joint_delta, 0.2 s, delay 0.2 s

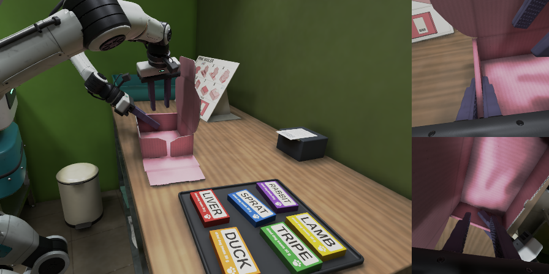R joints 121 14 -113 74 -51 62 143, 552 23 131, 16 38 -91, -99 7 -14, 40. L joints 114 36 -124 121 -142 53 97, 564 99 31, 75 -19 -63, -24 -97 1, 9. Torso joints 266. Base. Camera 225 -788 358, 51 78 -37, 85 -53 5

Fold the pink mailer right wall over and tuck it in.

R504594506564463595264500 L462560495495465476460492 B500500500
